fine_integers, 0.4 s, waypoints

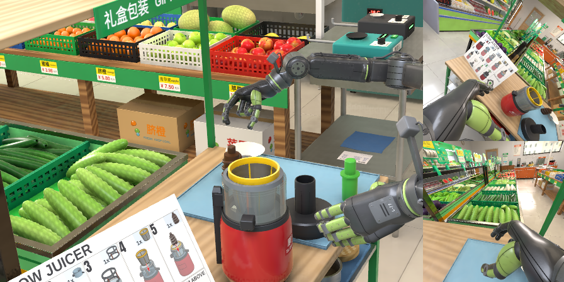R 563 -435 209, 33 55 -76, 87 -50 2, 62, tips 15 8 125, 23 85 125, 6 85 125, -10 40 66, -21 39 60. L 333 284 347, 15 -88 -45, -89 -32 32, 96, tips 15 12 123, 21 -106 124, 4 -106 125, -13 -107 122, -28 -104 102. Base. Camera 453 1290 905, 10 -91 -40, -99 -8 -6
56251,-43491,20858,-23142,-13473,-8583,6184,1502,839,12458,2340,8517,12539,637,8529,12520,-964,4036,6584,-2138,3899,5981,33305,28385,34658,18669,-10580,8370,9600,1503,1201,12308,2111,-10569,12422,401,-10623,12529,-1255,-10690,12155,-2815,-10438,10222,0,0,0

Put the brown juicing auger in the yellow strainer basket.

56193,-52425,14451,-23541,-11903,-9548,6226,1514,806,12458,2338,8536,12539,635,8570,12531,-971,4042,6520,-2098,3891,5902,33303,28338,34667,18672,-10571,8357,9600,1500,1195,12310,2112,-10562,12425,401,-10616,12531,-1257,-10692,12153,-2816,-10435,10223,-19,-3,0
